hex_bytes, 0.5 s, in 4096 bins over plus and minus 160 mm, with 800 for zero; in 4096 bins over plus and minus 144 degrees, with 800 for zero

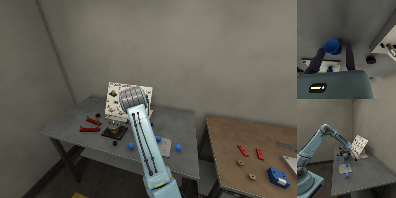R -56 643 639, 9 100 0, -8 1 100, 57. Base. Camera 664, 0 50 87, 100 0 0

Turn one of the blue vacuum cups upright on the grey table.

80979E8117F770E7E3344800800800
